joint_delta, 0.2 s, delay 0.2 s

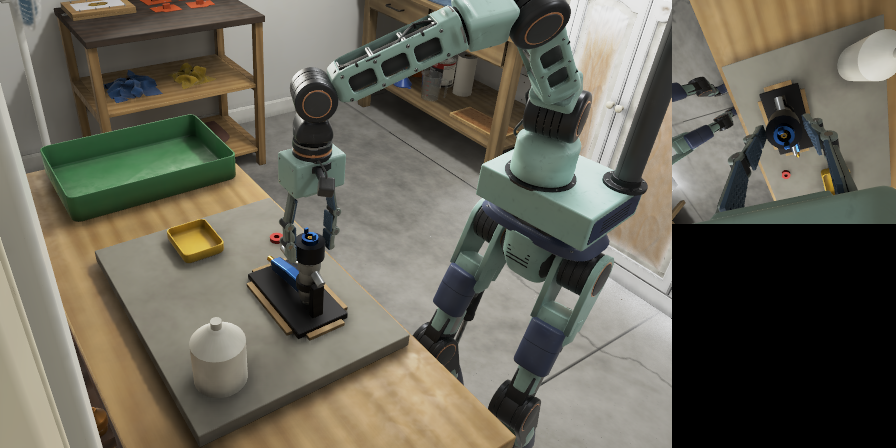R joints -14 41 -40 84 28 65 68, 576 -112 1033, 0 0 -100, 99 -15 0, 64. Torso joints 404. Base. Camera 1143 560 1698, -56 -60 -58, -75 66 4

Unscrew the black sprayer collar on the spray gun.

R441543387498591536944500 B500500500
